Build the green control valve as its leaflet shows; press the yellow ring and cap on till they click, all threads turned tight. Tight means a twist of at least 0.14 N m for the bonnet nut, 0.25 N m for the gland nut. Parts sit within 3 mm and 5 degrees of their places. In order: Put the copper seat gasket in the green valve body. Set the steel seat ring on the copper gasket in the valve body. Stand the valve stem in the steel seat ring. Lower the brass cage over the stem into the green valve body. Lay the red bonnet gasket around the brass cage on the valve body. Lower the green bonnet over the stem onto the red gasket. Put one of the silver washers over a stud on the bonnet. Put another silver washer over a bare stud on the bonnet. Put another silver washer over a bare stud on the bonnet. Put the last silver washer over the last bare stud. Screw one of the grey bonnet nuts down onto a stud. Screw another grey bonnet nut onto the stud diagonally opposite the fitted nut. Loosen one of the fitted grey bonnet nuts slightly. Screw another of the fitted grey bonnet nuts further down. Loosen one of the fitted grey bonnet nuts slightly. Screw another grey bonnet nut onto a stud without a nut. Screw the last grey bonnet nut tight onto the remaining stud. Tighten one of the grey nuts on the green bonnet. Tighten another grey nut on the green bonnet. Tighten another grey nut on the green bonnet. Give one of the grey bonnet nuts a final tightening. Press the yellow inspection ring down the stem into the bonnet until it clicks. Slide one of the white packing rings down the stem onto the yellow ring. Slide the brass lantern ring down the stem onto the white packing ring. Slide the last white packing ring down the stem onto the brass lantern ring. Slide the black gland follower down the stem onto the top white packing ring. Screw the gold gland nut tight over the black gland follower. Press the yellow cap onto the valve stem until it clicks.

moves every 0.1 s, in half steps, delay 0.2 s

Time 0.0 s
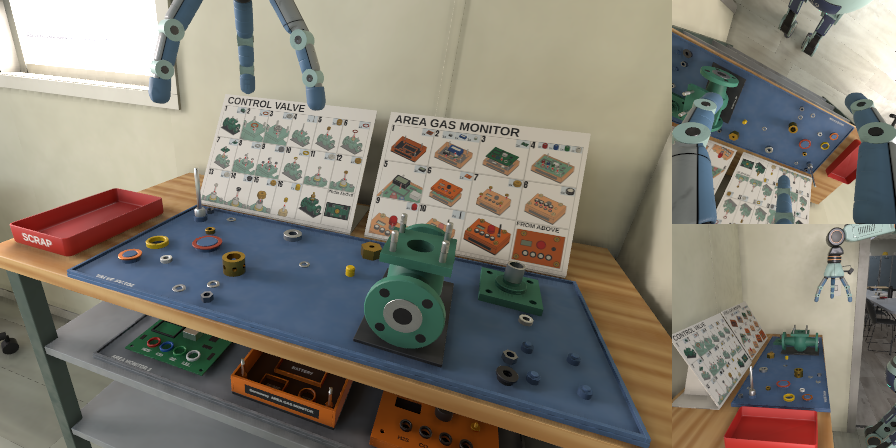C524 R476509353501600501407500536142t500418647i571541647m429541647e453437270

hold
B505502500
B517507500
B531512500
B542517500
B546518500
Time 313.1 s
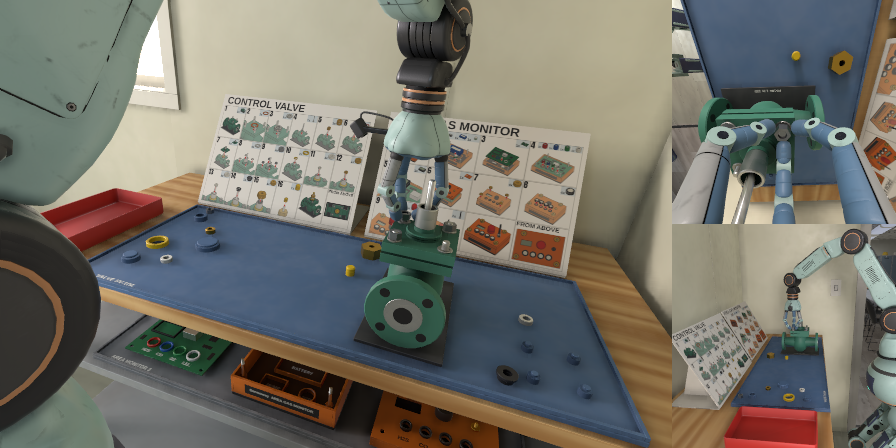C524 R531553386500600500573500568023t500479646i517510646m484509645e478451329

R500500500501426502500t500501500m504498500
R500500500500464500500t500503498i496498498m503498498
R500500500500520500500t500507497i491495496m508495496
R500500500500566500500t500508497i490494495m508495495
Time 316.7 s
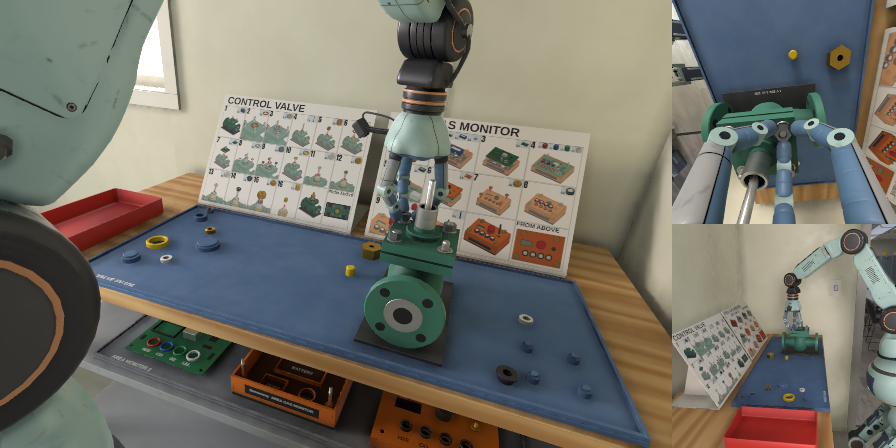C524 R531553385500600500580500561021t500480646i516510646m485509646e478451329

R500500500502402499500t500505500i496498500
R500500500501428502500i497498499m503499500
R500500500500464500500t500506497i494496496m505497497
R500500500500518500500t500509496i489493494m510495494
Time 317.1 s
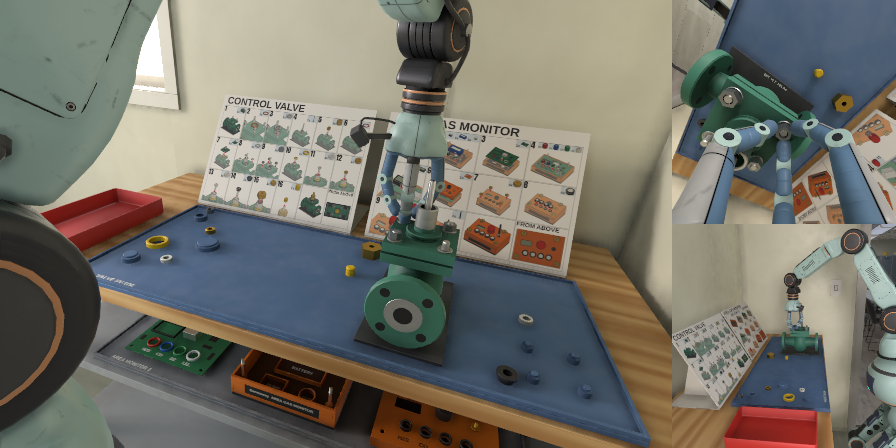C524 R531553385500600500518500598017t500483647i515509647m486508647e478450329

R500500500500566500500i490494495m508496495
R500500500500594500500
R500498500500602500500t500508496i490494495m507495496
R500498500500598500500t500509496i489494494m509494495
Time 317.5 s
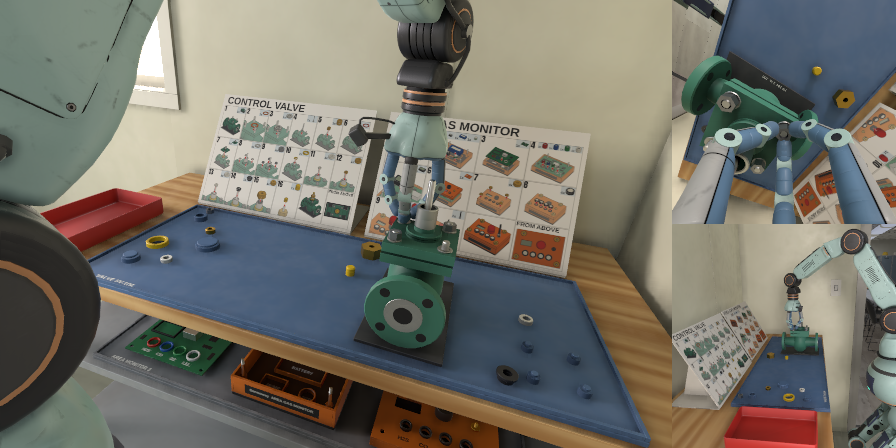C524 R531553385500600500541500591013t500485646i513507646m489507645e478451329

R501498502498588501500t500507496i491495495m507496496
R501498502500556500500t500503499i497498499m503499499
R501500502500520500500t500499500i501501500m499501500
R500500500500484500500t500497500i503502500m498502500
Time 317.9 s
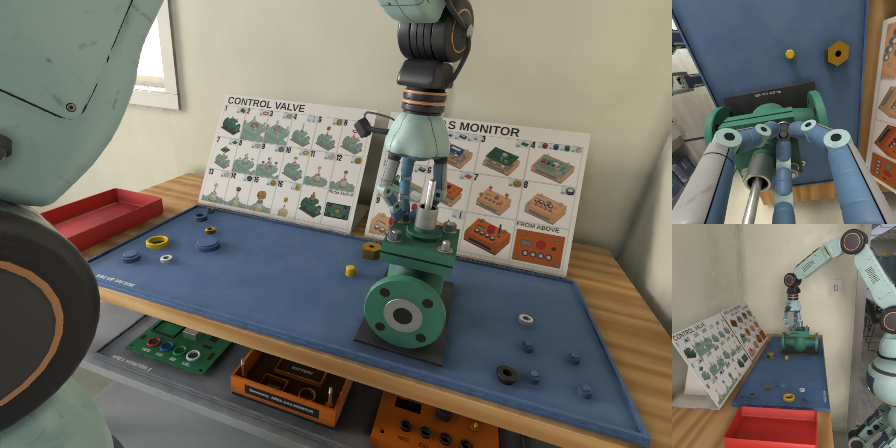C524 R531553385500600500587500549012t500485646i512507646m488506645e478451329

R500500500500454500500t500495500i505503500m496503500
R500500500500426500500t500493500i506503500m494504500
R500500500500404500500t500505500i497498501m502499501
R500500500502396499500t500505500i497498500m502499501
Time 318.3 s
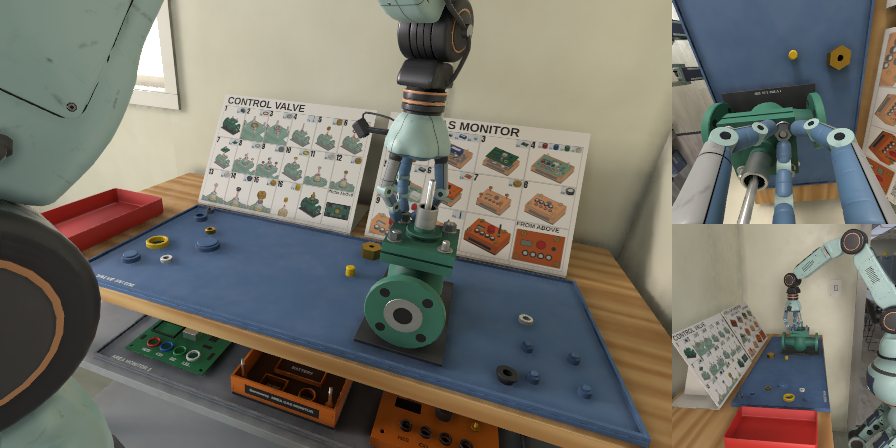C524 R531553385500600500584500555019t500481647i515509646m486508645e478451329

R500500500502400499500t500505500i496498500
R500500500500428500500t500500499i498498500m504498500
R500500500498466501500t500503498i496497498m503498498
R500500500500518500500t500507497i491494495m508495496
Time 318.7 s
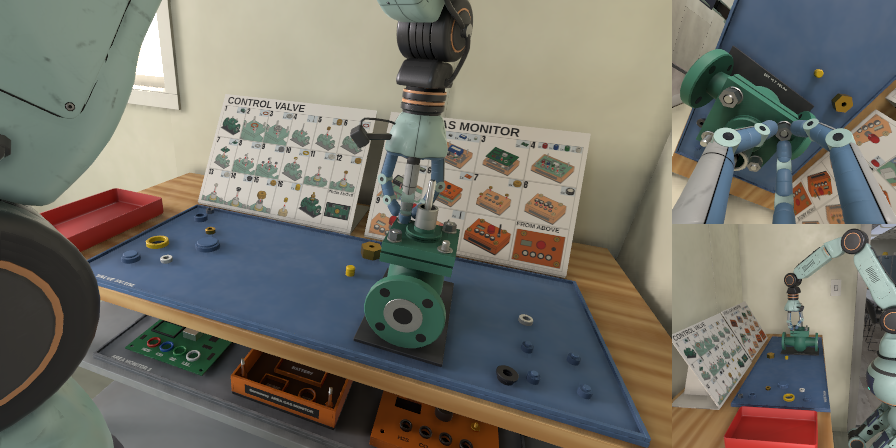C524 R531553385500600501518499598017t500483647i515509647m486508647e478450329

R500500500500566500500t500508497i490494494m508495495
R500498500500592500500i491495495m507496496
R500498500500602500500t500507497i490495495m507496496
R500498500500598500500t500508496i489494494m509495495
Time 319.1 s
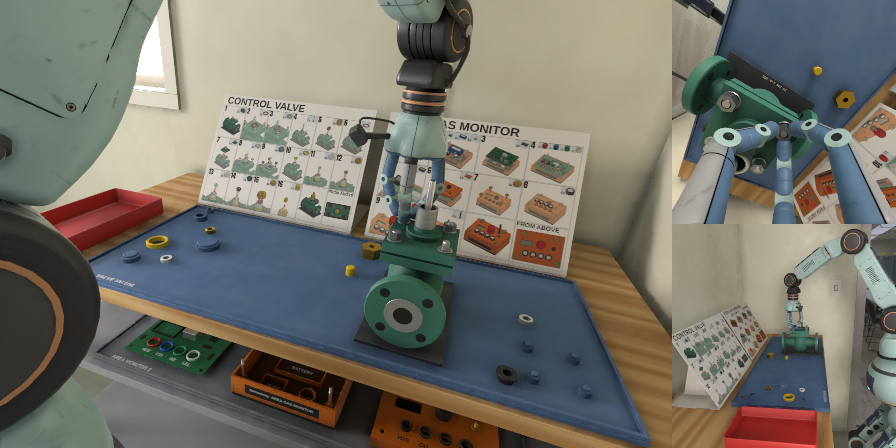C524 R531553385500600500541500591013t500485646i513507646m489507645e478451329

R500500500500588500500t500507497i491495496m507496496
R501500502500556500500t500502499i497498499m502499499
R501498502500522500500t500499500i501501500m499501500
R501500502500484500500t500497500i503502500m497502500
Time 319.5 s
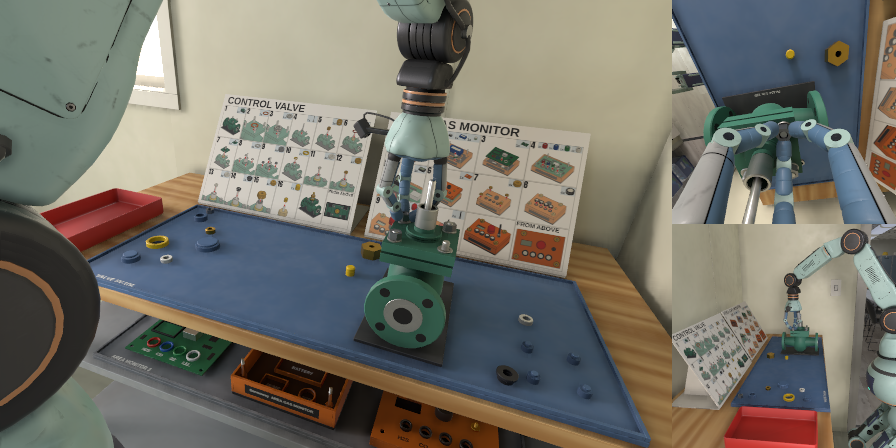C524 R531553385500600500590500545013t500485646i513507646m488507645e478451329

R500500500500454500500t500495500i505503500m496503500
R500500500500426500500t500494500i506503500m494504500
R500500500500406500500t500503500i497498500m502499501
R500500500500396500500t500504500i497498500m502498501
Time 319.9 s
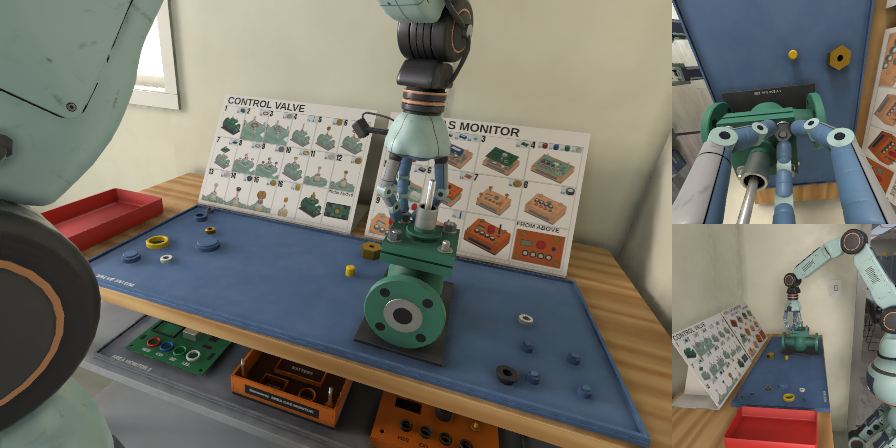C524 R531553385500600500579500561021t500480646i516510646m485509646e478451329

R500500500500400500500i496498500
R500500500500428500500t500499500m504497500
R500500500500460500500t500502499i497498498m503498498
R500500500500482500500t500506498i492495496m508496496
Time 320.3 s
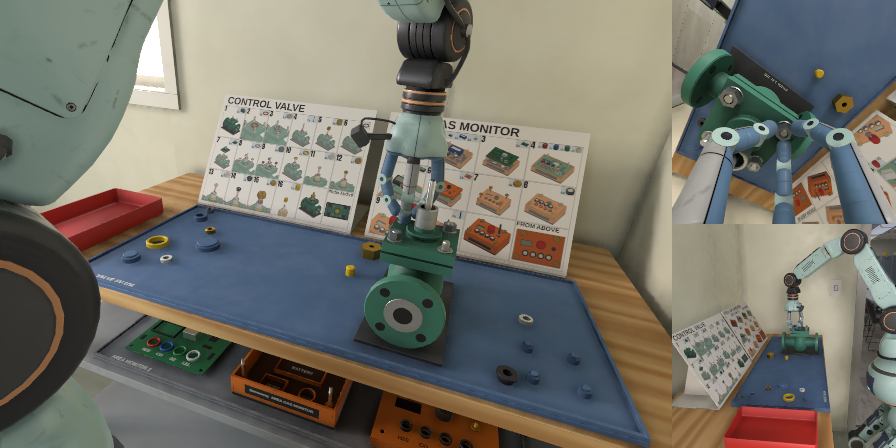C524 R531553385500600500518500598018t500483646i515509647m486508647e478451329

Rt500510496i488493493m511494493
Rt500507497i490494495m509495495
Rt500505498i492495496m507497496
R500500500500506500500
R500500500500538500500
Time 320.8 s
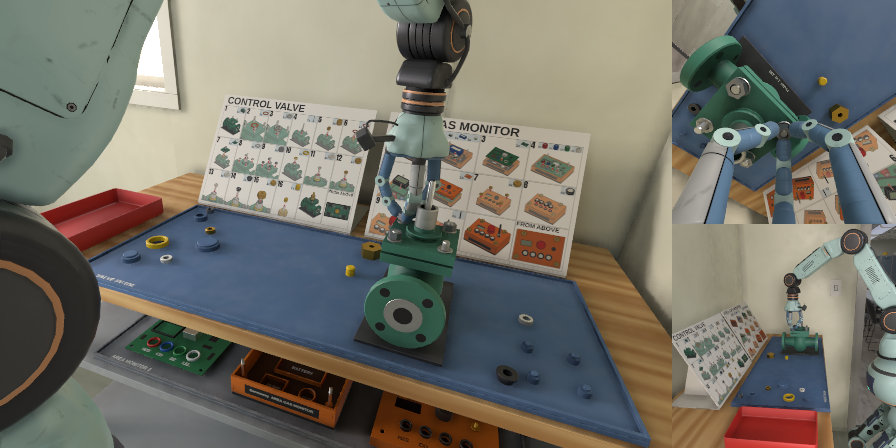C524 R531553385500600500505500600012t500485645i513508646m489506645e478451329

R500500500500572500500
R500500500500592500500
R500498500500600500500t500507497i490495495m508495496
R500498500500600500500t500508496i489494494m509494495
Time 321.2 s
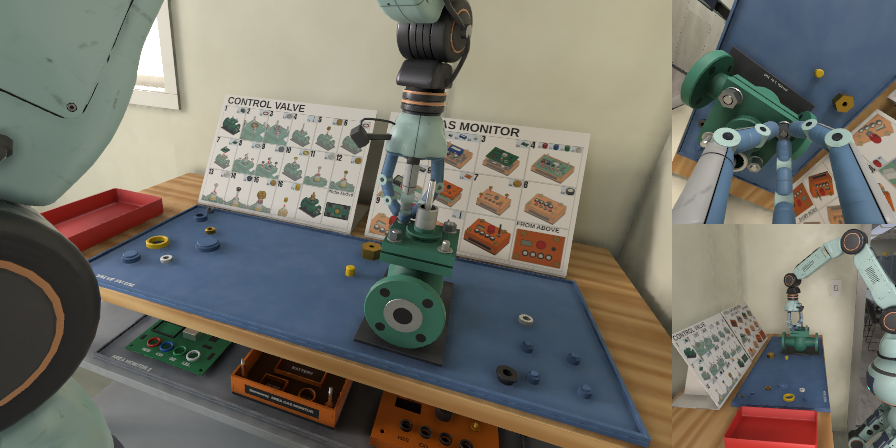C524 R531553385500600500533500594013t500485646i513507646m489506645e478451329

R500500500500588500500t500506497i491495495m508495496
R500500500500556500500t500502499i497498499m503499499
Rt500499500i502501500m499501500
R499500503500484500500t500497500i503502500m498502500
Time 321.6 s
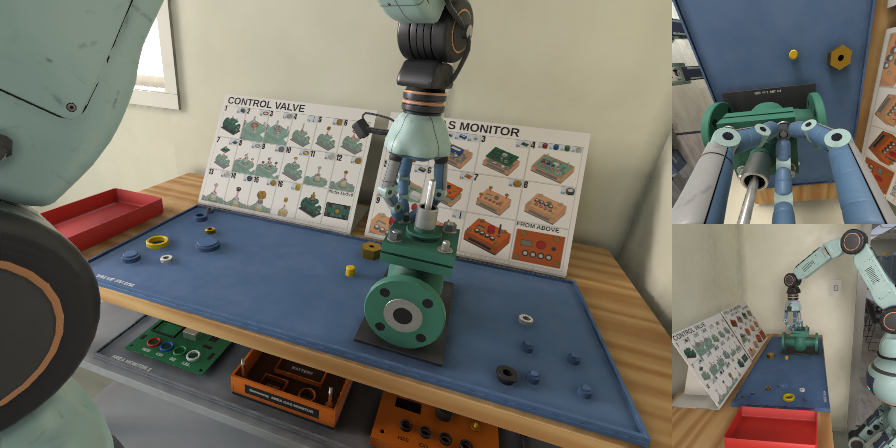C524 R531553385500600500587500549012t500485646i513507645m488506645e478451329

R499500503500454500500t500495500i505503500m496503500
R500500500500426500500t500494500i505503500m494504500
R500500500500406500500t500503501i498499501m502499501
R500500500502396499500t500509501m502499501
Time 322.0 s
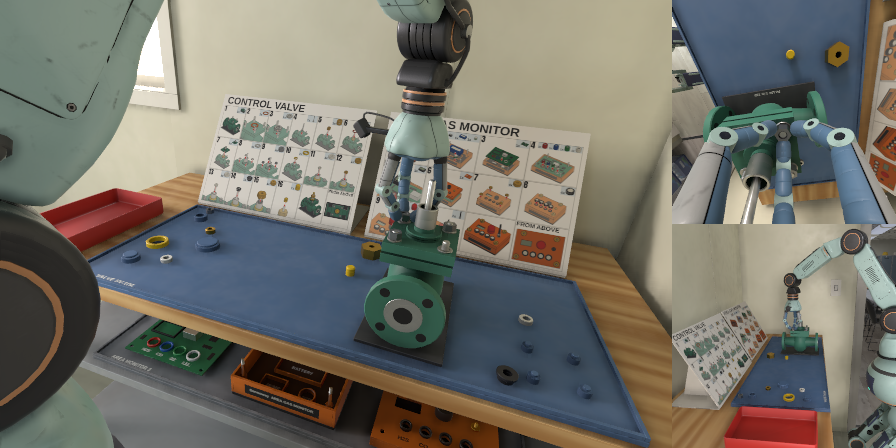C524 R531553386500600500583500555019t500481646i516509646m486508646e478451329

R500500500501400502500t500507501i495497501
R500500500500428500500t500499500i496497500m504498500
R501500502500466500500t500504498i498498499m502499499
R500500500500518500500t500508496i493496496m507496496
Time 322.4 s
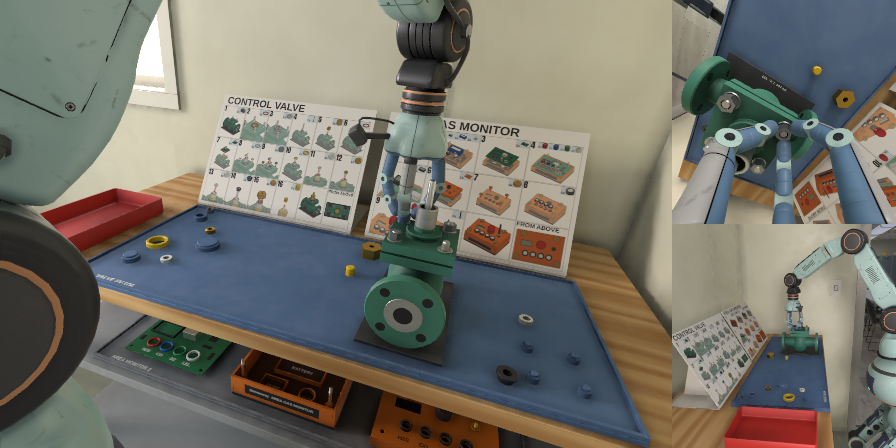C524 R531553385500600500524500597017t500484648i515509647m486508647e478451329

R502500499500566500500t500511496i491495494m509495495
R500500500500592500500t500509496
R500500500500602500500t500510496i489494494m509494495
R500498500500600500500t500511495i488494494m510494494
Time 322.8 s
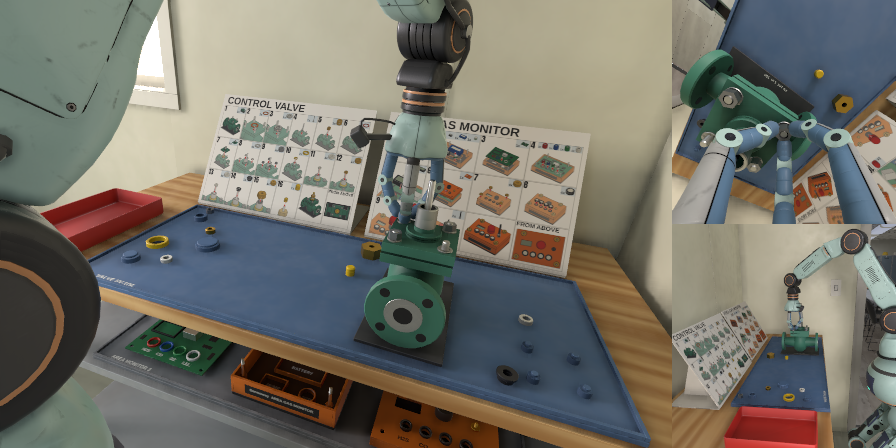C524 R531553385500600500532500595013t500485647i513507646m489507646e478451329

R501498502500588500500t500508496i491495495m508495495
R501500502500556500500t500503499i497498499m503498499
R501500502500522500500t500499500i501500500m499501500
R501500502500484500500t500497500i503502500m497502500
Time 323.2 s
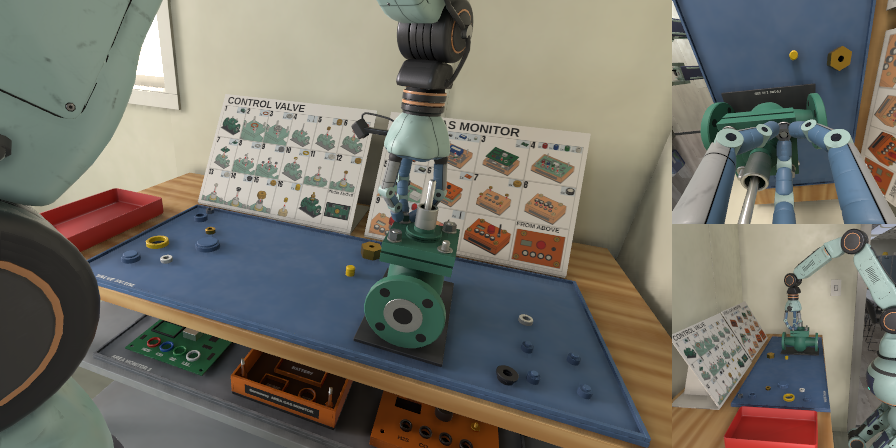C524 R531553385500600500587500549012t500485647i512508646m489507646e478451329

R501500502500454500500t500495500i505503500m496503500
R500500500500426500500t500493499i507504500m493504500
R500500500500404500500t500505500i497498501m502498501
R500500500500398500500t500506500i497498501m503498501
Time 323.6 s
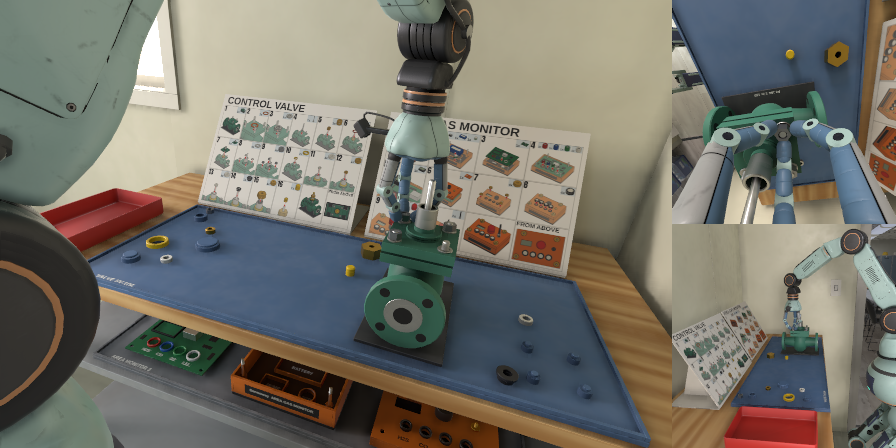C524 R531553386500600500584500555019t500482647i515509646m486509646e478451329

R500500500500402500500i496498500
R500500500500428500500i497498499m503499499
R500500500500464500500t500506497i494496497m505497497
R500500500500520500500t500509495i489493494m510494494
